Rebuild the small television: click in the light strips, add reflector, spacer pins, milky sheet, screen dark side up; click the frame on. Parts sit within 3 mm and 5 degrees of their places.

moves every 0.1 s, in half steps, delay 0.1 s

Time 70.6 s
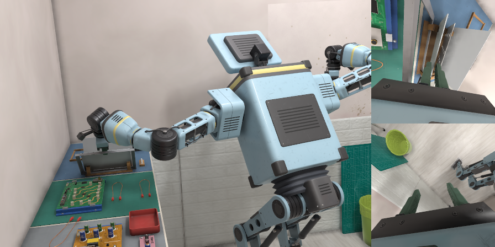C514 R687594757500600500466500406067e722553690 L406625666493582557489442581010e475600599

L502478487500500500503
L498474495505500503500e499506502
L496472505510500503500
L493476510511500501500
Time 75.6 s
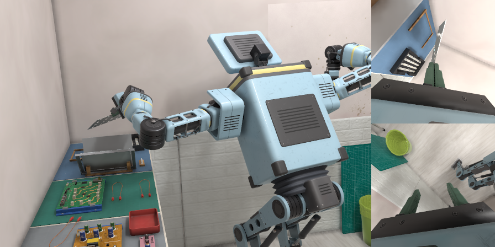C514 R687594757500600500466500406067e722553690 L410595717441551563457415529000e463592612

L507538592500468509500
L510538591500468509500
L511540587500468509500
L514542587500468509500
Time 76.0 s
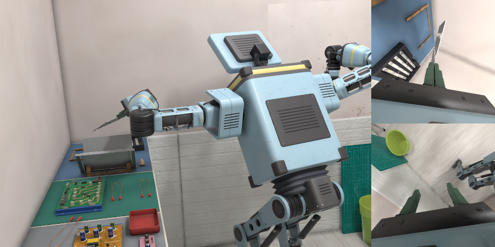C514 R687594757500600500466500406067e722553690 L412603737425547547456412519000e451585634

L518544584499468511500e484490641
L520546583499468511500
L523546582499468511500
L529550578498468513500
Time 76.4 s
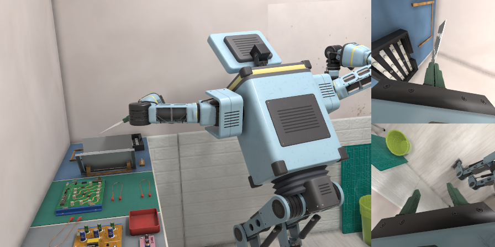C514 R687594757500600500466500406067e722553690 L415613756413541527460409509000e448584665

L536552573498466514500e544506649
L541554568498464514500e563496652
L543546558499466515500e573502639
L545542546498470513500e577510617
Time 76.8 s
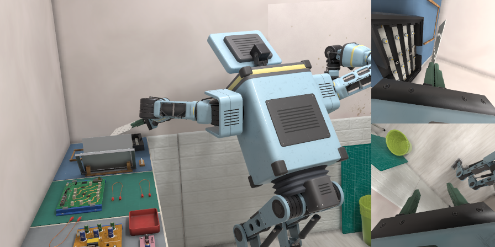C514 R687594757500600500466500406067e722553690 L423625772405532502468405500000e458585698

L536530531500476509500e566512585
L524520518499484506500e549506555
L512512508
hold
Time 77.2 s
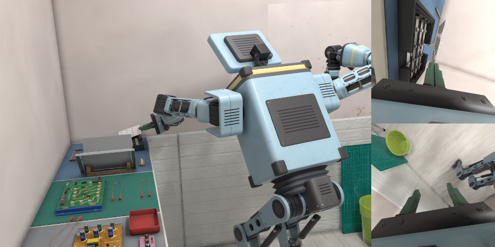C514 R687594757500600500466500406067e722553690 L431632779404524484476403496000e472588718

hold
L500500500500500500500
hold
hold
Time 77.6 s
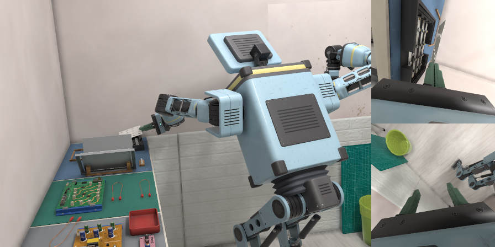C514 R687594757500600500466500406067e722553690 L431633779404524483476403496000e473588719

hold
L494506499
L488512497498500499500
L487516496496502498500
L488516497
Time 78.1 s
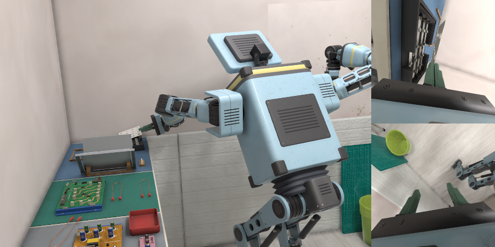C514 R687594757500600500466500406067e722553690 L430634779405525483476403497000e473588719

L490514497498500499500
L490514497496500500500
L494516499
L498516499
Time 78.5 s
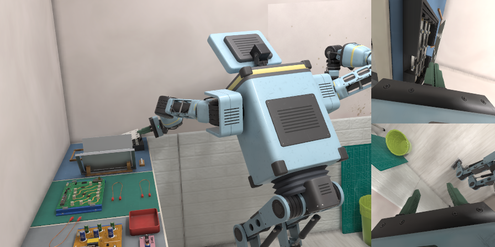C514 R687594757500600500466500406067e722553690 L427637778405525483475403499000e473590718

L500512500502500501500
L499510502504500502500
L499512502505500504500
L500518500505500509500
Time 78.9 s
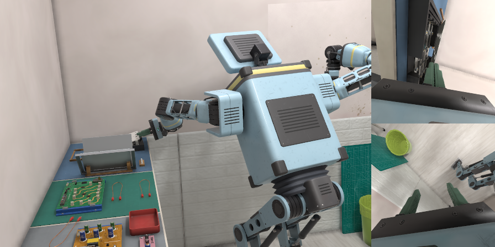C514 R687594757500600500466500406067e722553690 L427640778404524483476403498000e473592719

L502524501501500512500
L504528502498500514500
L502524501498500514500
L502520501498500514500
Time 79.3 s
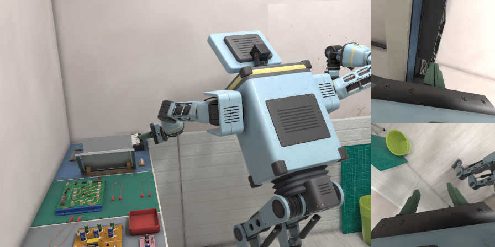C514 R687594757500600500466500406067e722553690 L427645778403516483484401497000e476597721

L502512501
L502504501
hold
hold
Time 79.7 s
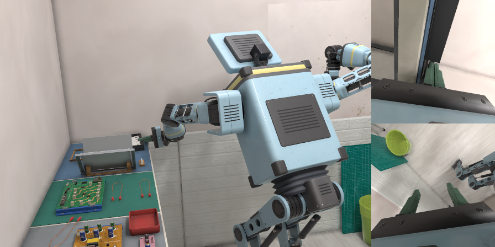C514 R687594757500600500466500406067e722553690 L428648779402510483490401498000e479601723

L500500500500500500510
L502500501500500500508
L504502500
L508506502
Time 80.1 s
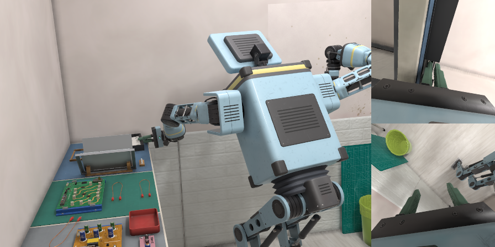C514 R687594757500600500466500406067e722553690 L428648779402510483490401498006e479601723

L516502503
L524498505
L535490506504498500500
L540484504510498498500e505480509
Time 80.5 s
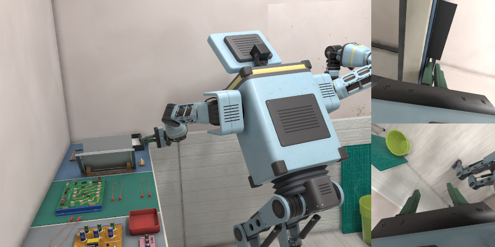C514 R687594757500600500466500406067e722553690 L432648779402510483490401498006e480601723

L530478497520496496500e495466502
L517476488528492493500
L508478479533492491500
L508480473534492490500e465464472
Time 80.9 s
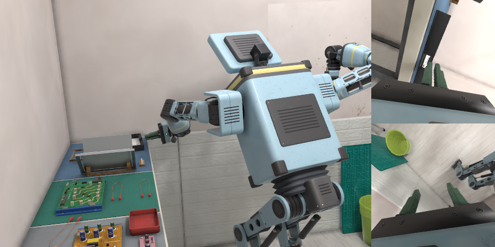C514 R687594757500600500466500406067e722553690 L438643778403517481486403481006e479596723

L507480466535490488500e464460469
L508484460535490488503e464458465
L508486451532488489500e461466457
L507490444530488488504e459472452
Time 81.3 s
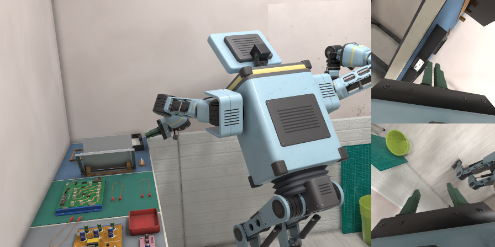C514 R687594757500600500466500406067e722553690 L440639770407531481480413455009e471587716

L507492439531488486500e458472444
L507494435531486486500e459474438
L508494428531484486500e460482435
L507498421530484488504e460492426
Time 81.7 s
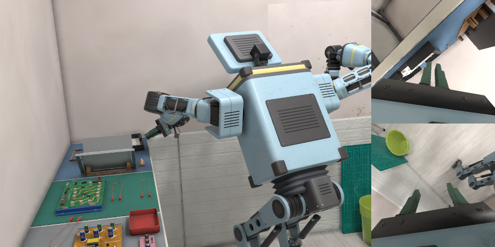C514 R687594757500600500466500406067e722553690 L441637756412545481478428434010e461581704

L507498417530484488500e462486418
L506502414529484485500e465484415
L505504410527482484500e468496405
L505504405527480486505e470508395
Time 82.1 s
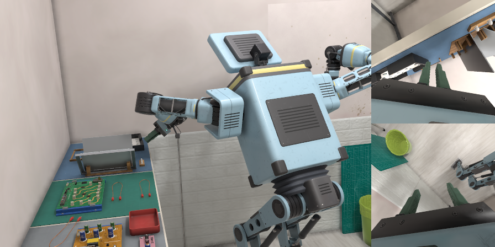C514 R687594757500600500466500406067e722553690 L443637737420558483480448417014e453578686

L504504402528480487500e478514388
L504508402527480486500e486520380
L504508402527480486500e494522378
L504508404526478488504
